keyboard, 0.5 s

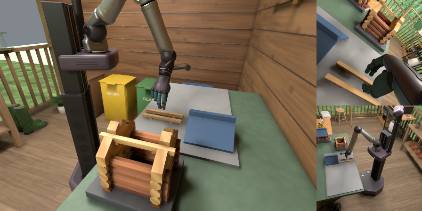R 31 350 703, 0 100 -1, -31 -1 -95, 26, tips 15 26 124, 24 67 125, 6 67 125, -10 40 66, -21 40 60. Base. Camera 438, 1 45 89, 100 -2 0

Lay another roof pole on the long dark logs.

> d4 f14 w17
